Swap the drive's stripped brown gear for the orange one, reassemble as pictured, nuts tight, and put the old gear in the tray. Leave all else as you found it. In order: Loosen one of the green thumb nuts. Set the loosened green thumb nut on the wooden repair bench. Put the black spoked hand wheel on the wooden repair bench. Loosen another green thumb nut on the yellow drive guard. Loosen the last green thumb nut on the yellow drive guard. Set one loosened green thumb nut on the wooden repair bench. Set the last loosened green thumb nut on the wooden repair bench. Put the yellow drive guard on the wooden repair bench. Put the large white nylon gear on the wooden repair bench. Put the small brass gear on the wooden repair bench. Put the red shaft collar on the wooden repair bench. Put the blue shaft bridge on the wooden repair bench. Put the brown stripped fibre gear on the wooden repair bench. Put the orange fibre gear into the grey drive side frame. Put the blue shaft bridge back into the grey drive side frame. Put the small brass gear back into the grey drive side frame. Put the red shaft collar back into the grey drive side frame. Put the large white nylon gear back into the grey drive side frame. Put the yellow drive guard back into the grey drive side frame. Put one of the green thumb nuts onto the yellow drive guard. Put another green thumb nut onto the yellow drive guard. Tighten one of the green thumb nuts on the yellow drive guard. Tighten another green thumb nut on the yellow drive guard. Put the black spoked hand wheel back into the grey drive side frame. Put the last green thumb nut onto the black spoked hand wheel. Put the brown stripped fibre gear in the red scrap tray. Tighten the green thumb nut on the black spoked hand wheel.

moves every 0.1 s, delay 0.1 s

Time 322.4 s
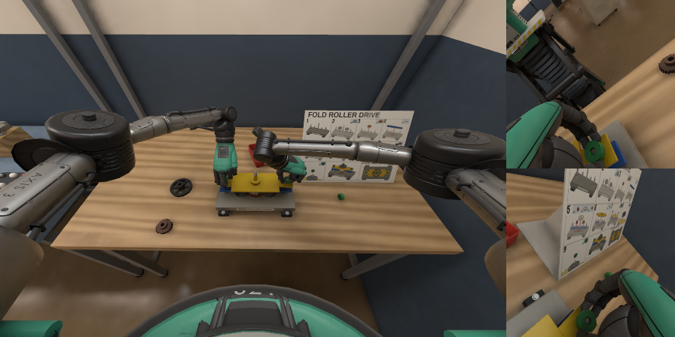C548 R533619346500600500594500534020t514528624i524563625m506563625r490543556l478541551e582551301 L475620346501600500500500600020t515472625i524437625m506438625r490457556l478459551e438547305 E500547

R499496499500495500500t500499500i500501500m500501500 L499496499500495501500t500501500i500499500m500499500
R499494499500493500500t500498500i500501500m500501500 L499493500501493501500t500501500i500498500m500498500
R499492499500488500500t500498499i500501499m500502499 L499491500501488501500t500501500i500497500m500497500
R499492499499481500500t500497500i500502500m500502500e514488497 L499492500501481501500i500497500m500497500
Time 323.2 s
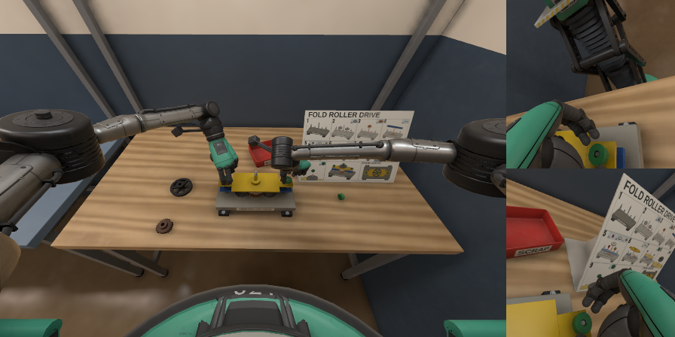C548 R533616346500600500556500583035t514522624i524572625m506572625r490541559l478540553e593544298 L475617346499600500442500581034t515479624i524430625m507430625r490459559l478460553e425545303 E500547

R500499499500443501500 L500499500501442499500t500499500r500500504
R501499499500443501500i500499500r500500504l500500502 L499499500501443499500i500499500r500500504l500500503e453490473
R502501499500447501500l500500502e524486478 L499500499501447499500
R501500500500451501500r500500502 L500500500501451500500r500500502l500500502e473480481
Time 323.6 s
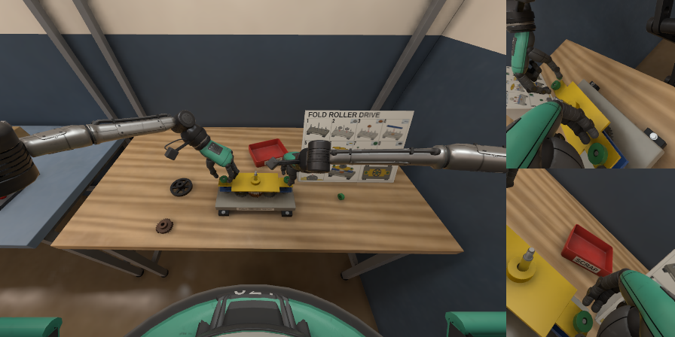C548 R533615346501600499478501598035t515522625i524572625m506572625r490540564l479539557e608539287 L474617347499600500401499513035t515479624i524429625m507429625r490460564l479461558e405542293 E500547

R501499501500458501500l500500502e504479496 L500499501501458500500
R502499501500466501500r500500501 L500500500501466499500r500500501
R502499502500472501500 L500500500501471499500e497474497
R501500501500473501500e498501502 L499500499500472500500e501478500
